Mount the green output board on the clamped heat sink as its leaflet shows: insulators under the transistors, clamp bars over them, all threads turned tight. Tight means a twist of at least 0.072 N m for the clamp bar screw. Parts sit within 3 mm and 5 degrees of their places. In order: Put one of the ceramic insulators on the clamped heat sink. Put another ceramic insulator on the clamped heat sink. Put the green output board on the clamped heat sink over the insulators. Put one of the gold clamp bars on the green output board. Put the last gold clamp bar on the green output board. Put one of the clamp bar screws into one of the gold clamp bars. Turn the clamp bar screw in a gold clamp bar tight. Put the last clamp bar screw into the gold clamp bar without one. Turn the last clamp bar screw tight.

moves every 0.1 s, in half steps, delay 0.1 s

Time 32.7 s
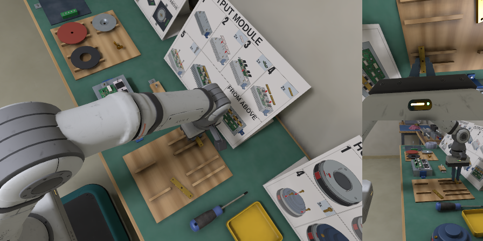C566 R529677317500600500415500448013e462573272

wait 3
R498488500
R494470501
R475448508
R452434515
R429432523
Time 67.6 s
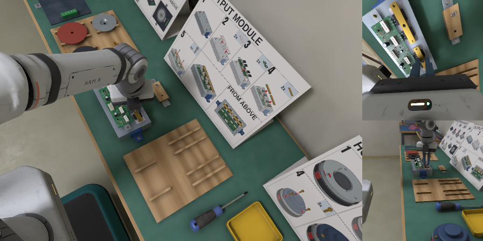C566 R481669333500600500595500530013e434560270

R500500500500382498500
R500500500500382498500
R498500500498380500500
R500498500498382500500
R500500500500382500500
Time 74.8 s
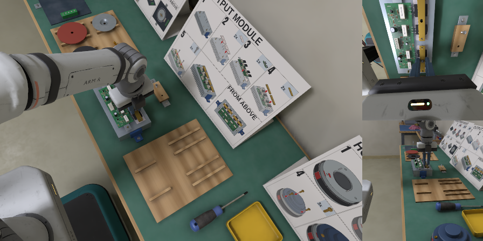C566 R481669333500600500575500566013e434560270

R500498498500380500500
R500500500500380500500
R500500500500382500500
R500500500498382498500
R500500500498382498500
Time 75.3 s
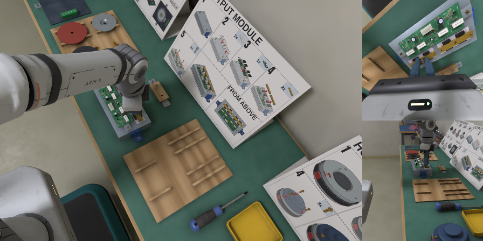C566 R481669333500600500481500598013e434560270

R500500500500382500500
R500500500500382500500
R500498498500380498500
R498498500500380498500
R500500500498382500500
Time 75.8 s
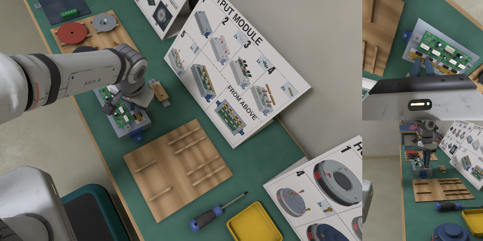C566 R481669333500600500405500532013e434560270

R500500500498382500500
R500500500500382498500
R500500500500382498500
R500500500500382498500
R500500500498380500500
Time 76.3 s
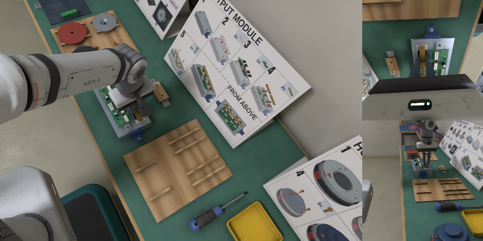C566 R481669333500600500424500435013e434560270

R500498498498380500500
R500500500500382500500
R500502500500382500500
R500502500500382498500
R500502500500382498500
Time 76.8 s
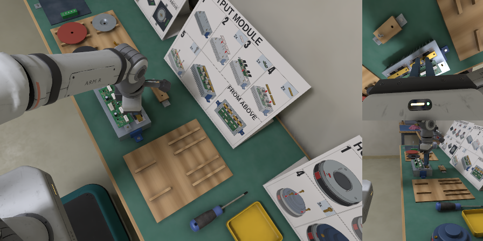C566 R481669333500600500518500402013e434560270

R500500500500406500487
R500500500500450500500
R500500500
hold
hold
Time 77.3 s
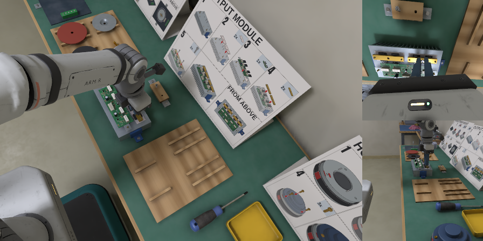C566 R481669333500600500566500425008e434560270

hold
R500500500500526500500
R500500500500570500500
R500500500500604502500
R500500500502616502500
R500500500502618500500
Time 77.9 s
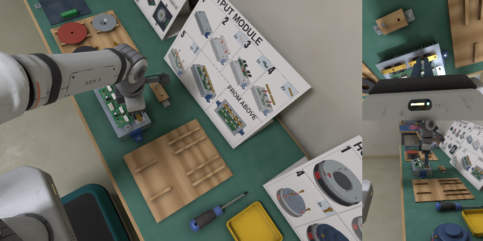C566 R481669333500600500520500402008e434560270

R500500500500618500500
R500500500500620500500
R500500500502620502500
R500500500502618500500
R500500500502618500500
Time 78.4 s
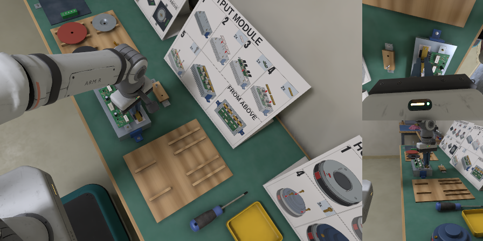C566 R481669333500600500426500433008e434560270

R500500500500620500500
R500500500500620502500
R500500500502620502500
R500500500502620500500
R500500500500618500500
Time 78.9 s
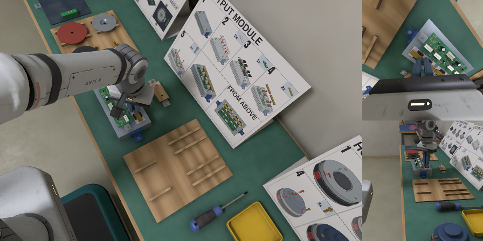C566 R481669333500600500405500531008e434560270

R500500500500618500500
R500500500502620500500
R500500500502620500500
R500500500502618500500
R500500500502620500500
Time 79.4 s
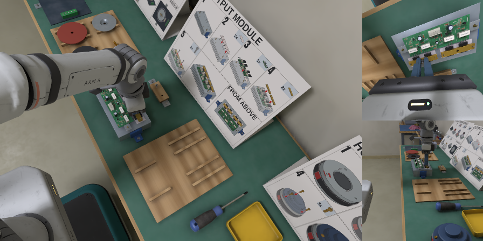C566 R480669333500600500478500598008e434560270

R500500500502620500500
R500500500502620502500
R500500500502618502500
R500500500502618500500
R500500500500620500500
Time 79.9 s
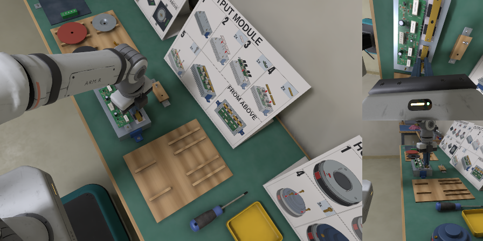C566 R481669333500600500573500568007e434560270

R500500500500620500500
R500500500502620500500
R500500500502618500500
R500500500500594500500
R500500500500550500500
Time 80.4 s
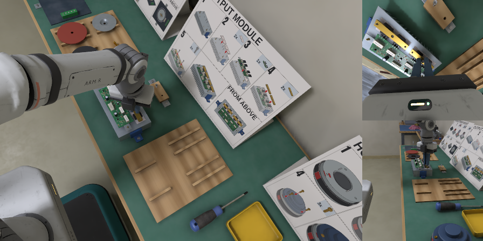C566 R481669333500600500596500472008e434560270

hold
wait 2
R500500500500500500510
R500500500500500500505
hold
hold
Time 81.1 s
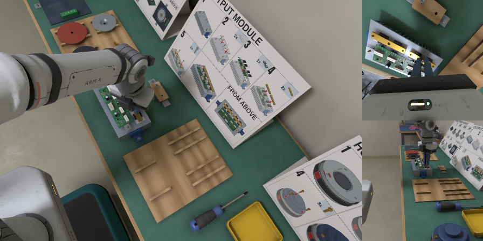C566 R481669333500600500592500460008e434560270

hold
hold
R500500500500476500500
R500498500500432500500
R500496500500396500500
R500496500500382498500
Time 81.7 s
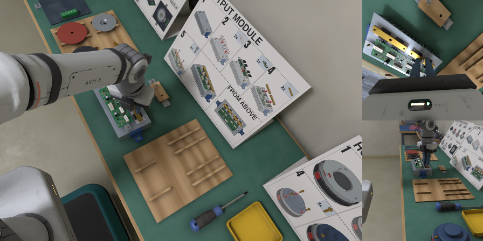C566 R481669333500600500598500479013e434560270

R500498500500382498500
R500500500500382500500
R500500500498382500500
R500500498498380500500
R498500500500380500500
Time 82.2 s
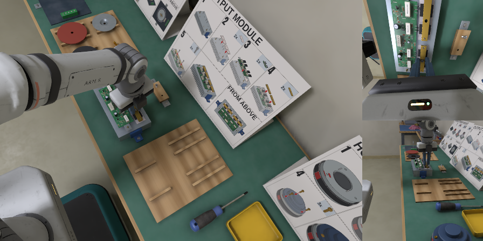C566 R481669333500600500560500580013e434560270

R500500500500382500500
R500500500500382498500
R500500500500382498500
R500500500498382500500
R500500500498382500500
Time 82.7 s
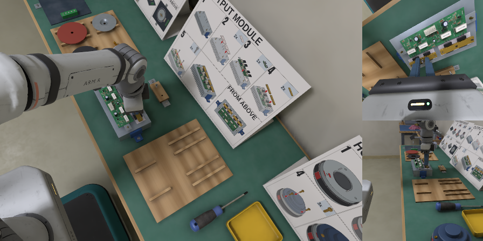C566 R481669333500600500470500596013e434560269

R500500500500380500500
R500498498500380500500
R500500498500382498500
R500500500500382498500
R498500500498382498500
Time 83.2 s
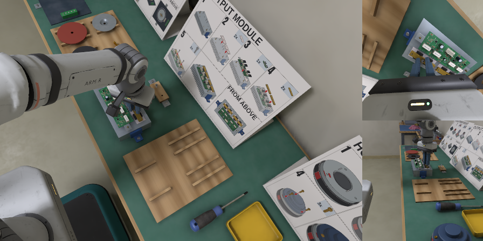C566 R481669333500600500403500522013e434560270

R500498500498382498500
R500500500498382500500
R500500500500380500500
R500500500500380500500
R500500500500382500500
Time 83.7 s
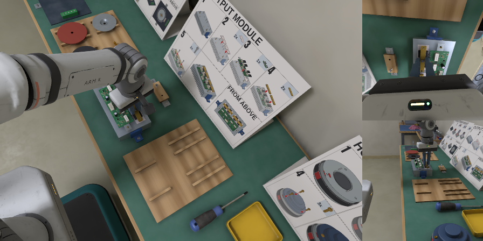C566 R481669333500600500432500427013e434560270

R500500500500382498500
R500504500500382498500
R500504500500382498500
R500502500498382500500
R500502500500406500487
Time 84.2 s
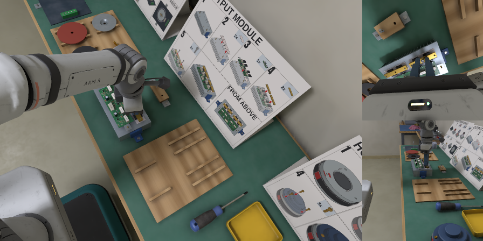C566 R481669333500600500528500404013e434560270

R500502500500450500500
hold
R502502500500498500500
hold
hold
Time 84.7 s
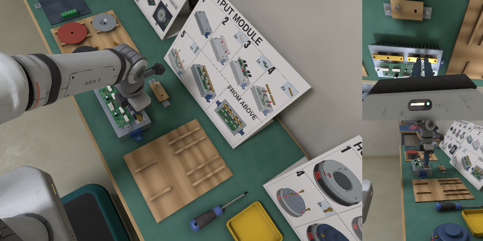C566 R480669333500600500566500425008e434560270

R502502500500526500500
R502502500500570500500
R502502500500606500500
R502502500502620500500
R502502500502622500500
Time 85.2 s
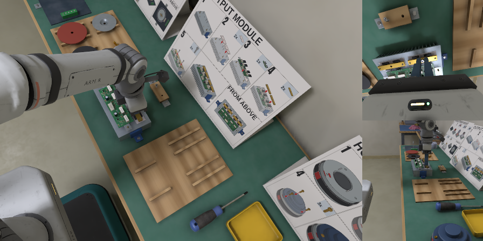C566 R480669333500600500532500405008e434560270

R502502500502622500500
R502502500500622500500
R500502500500622502500
R500502500502622502500
R500502500502622500500
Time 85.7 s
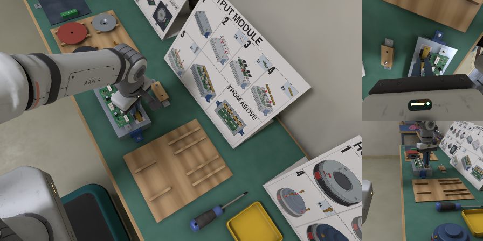C566 R480669333500600500434500425008e434560270

R500502500500622500500
R500502498500620502500
R500502498502620502500
R500502498502620500500
R500502498500622500500
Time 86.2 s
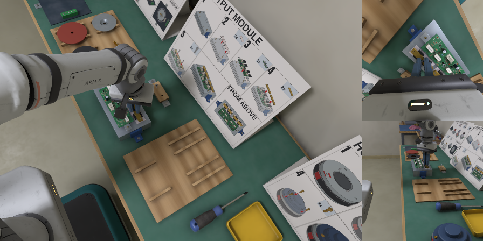C566 R481669333500600500402500519008e434560270

R500502500500622502500
R500502500500620502500
R500502500502620500500
R500502500502622500500
R498502500502622500500
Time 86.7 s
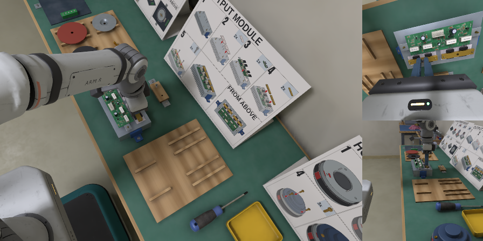C566 R481669333500600500467500594008e434560270

R498502500502620502500
R498502500502620502500
R498502500502622500500
R500502500502622500500
R500502500502620500500
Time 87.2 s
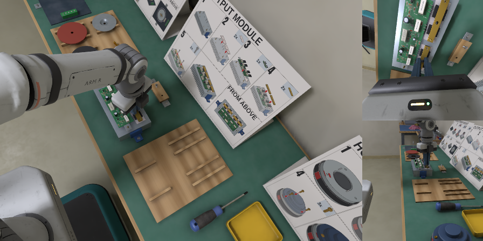C566 R481669333500600500566500576008e434560270

R500502500502620502500
R500502502502620502500
R500502502500620500500
R500502502500594500500
R500502502500550500500
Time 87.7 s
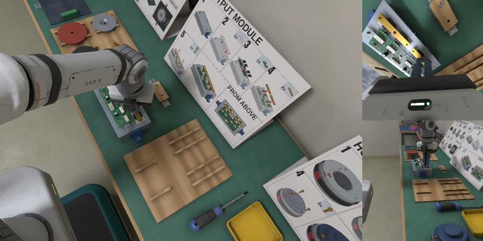C566 R481669333500600500598500481008e434560270

hold
hold
hold
R500502500502502500510
R500502500502502500505
hold
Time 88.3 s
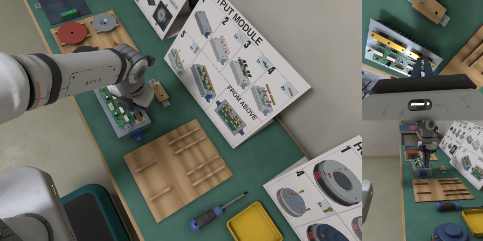C566 R481669333500600500592500460008e434560270

hold
R502500500500474500500
R500498500500430498500
R500498500500396498500
R500496500500382498500
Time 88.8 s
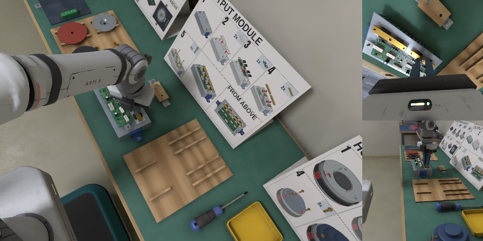C566 R481669333500600500598500479013e434560270

R500498502498382500500
R500500500498382500500
R500500500500382500500
R500498500500380500500
R500498500500380500500
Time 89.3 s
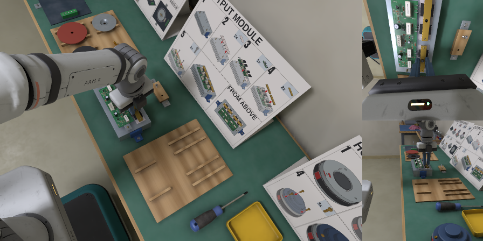C566 R481669333500600500568500574013e434560270

R500500500500382498500
R500500500500382498500
R500500500498382498500
R500500500498380500500
R500500500498382500500
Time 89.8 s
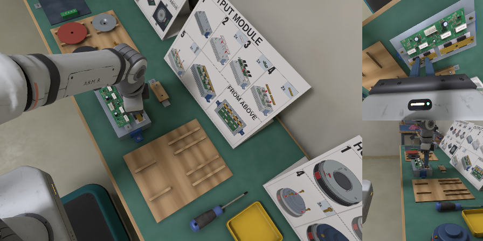C566 R481669333500600500470500596013e434560270

R500500498500382500500
R498500500500382500500
R500500500500380500500
R500500500500380498500
R500500500500382498500
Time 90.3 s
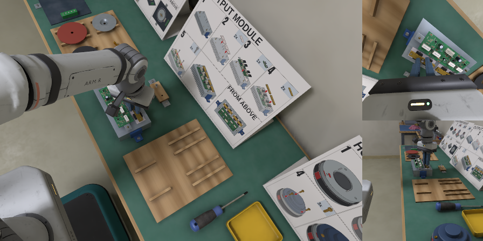C566 R481669333500600500403500522013e434560270

R500500500498382498500
R500500500498382498500
R500500500500382500500
R500498498500382500500
R500498500500382498500
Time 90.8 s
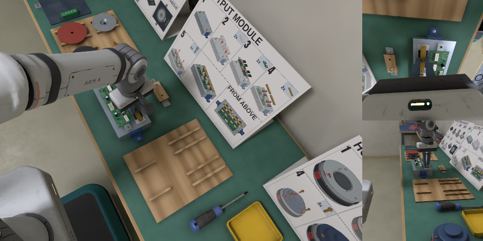C566 R481669333500600500431500427013e434560270

R500502500500380498500
R498504500500380500500
R500506500498382500500
R500502500498382498500
R502502500500406498487
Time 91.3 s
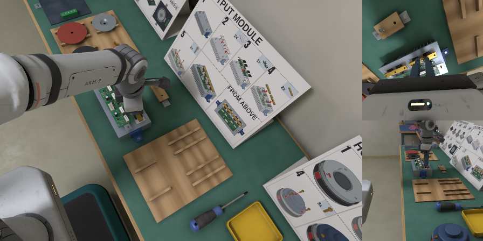C566 R480669333500600500528500404013e434560270

R502502500500450500500
hold
hold
hold
hold
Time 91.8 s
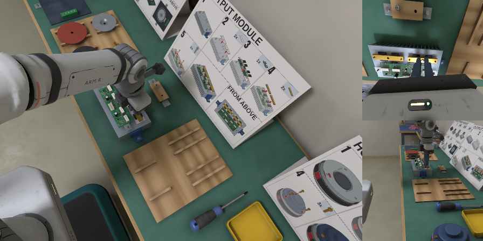C566 R481669333500600500566500425008e434560270

R500502500502526500500
R500502500502570500500
R500502500500606500500
R500502500500618502500
R500502500502620502500
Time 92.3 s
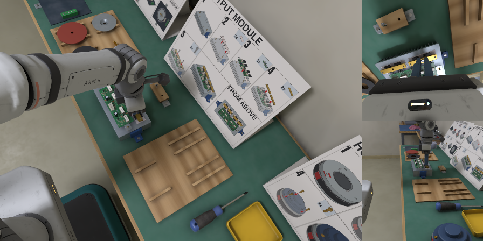C566 R481669333500600500521500402008e434560270

R500502500502622500500
R500502500500622500500
R500502500500622500500
R500502500502622502500
R500502500502620502500
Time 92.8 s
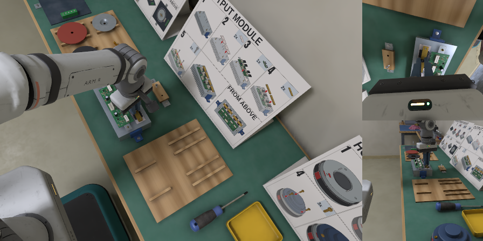C566 R481669333500600500426500433008e434560270

R500502500500620500500
R500502500500620500500
R500502500502620500500
R500502500502620502500
R500502500500620502500
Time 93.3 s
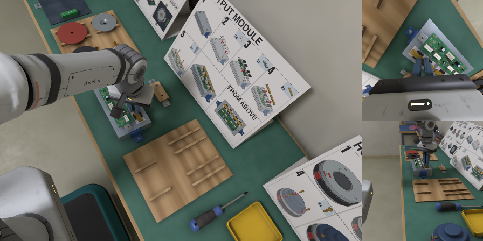C566 R481669333501600500404500530008e434560270

R500502500500620502500
R500502500500620500500
R500502500502622500500
R500502500502620500500
R500502500502620500500
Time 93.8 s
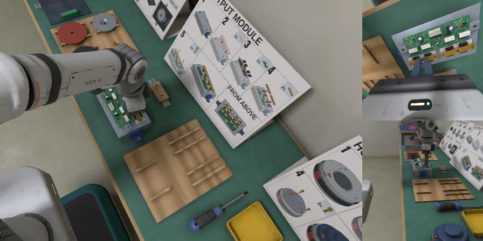C566 R481669333500600500478500598008e434560270

R500502500500620502500
R500502500500620502500
R500502500500620502500
R500502500502620500500
R500502500502620500500
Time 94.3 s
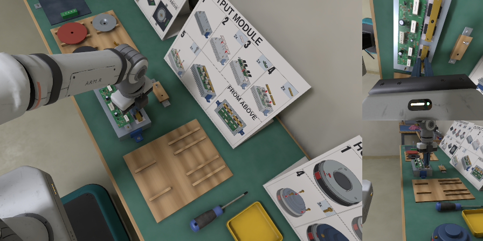C566 R481669333500600500573501568008e434560270

R500502500502620500500
R500502502500620500500
R500502502500620500500
R500502502502594500500
R500502500502550500500
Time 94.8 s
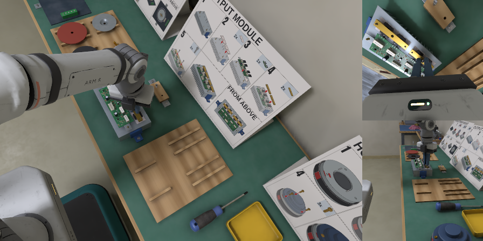C566 R481669333500600500596500472008e434560270

hold
hold
hold
hold
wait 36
R500502500500500500510
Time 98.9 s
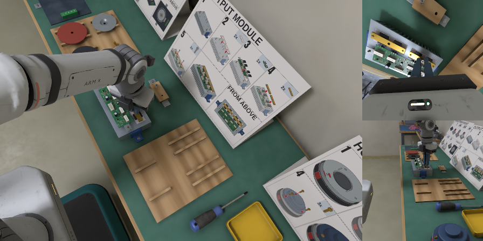C566 R481669333500600500592500460007e434560270

R500502500500500500505
hold
hold
R500502500500494500500
R500500500500454500500
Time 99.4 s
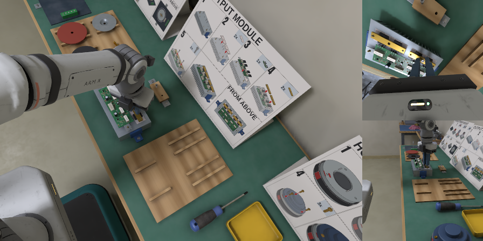C566 R481669333500600500592500460012e434560270

R500496500500412500500
R502496500500386500500
R502496500500382498500
R500500500498382498500
R498500500498382498500
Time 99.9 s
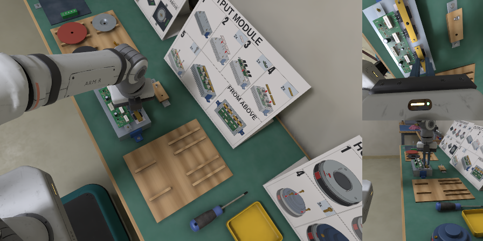C566 R481669333500600500592500540012e434560270

R500500500500380500500
R500500500500380500500
R500502500500382500500
R500504500498382500500
R500504500498382500500
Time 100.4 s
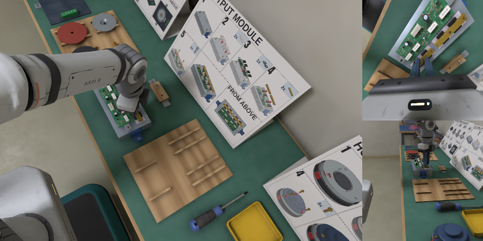C566 R480669333500600500512500599012e434560270

R500502500500388498488
R500502500500428500500
R500502498500470500500
R502502500
R502502500500508500500
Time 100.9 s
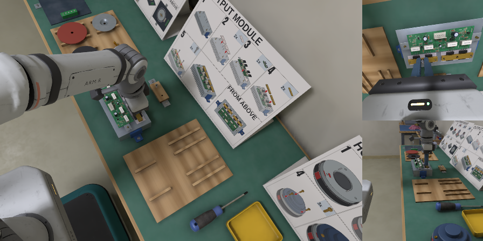C566 R480669333500600500450500587008e434560270

R502502500500548500500
R502502500500590500500
R500502500500614500500
R500502500500620500500
R500502500502622500500
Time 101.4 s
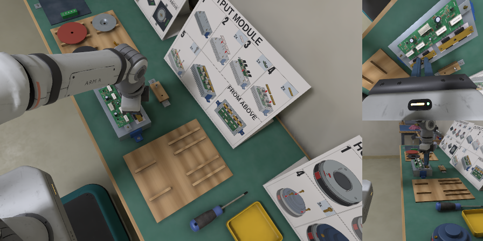C566 R481669333500600500508500600008e434560270

R500502500502622500500
R500502500502620500500
R498502500502620500500
R498502502502620502500
R500502502500620502500
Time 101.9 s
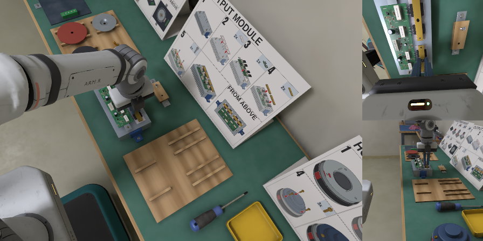C566 R481669333501600500590499543008e434560270

R500502502500620502500
R500502502502612500500
R500502500502574500500
R500502500500532500500
hold
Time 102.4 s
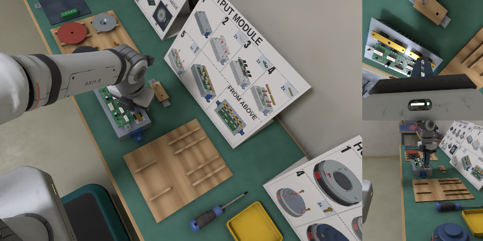C566 R481669333500600500592500461008e434560270

hold
hold
hold
R500504500
hold
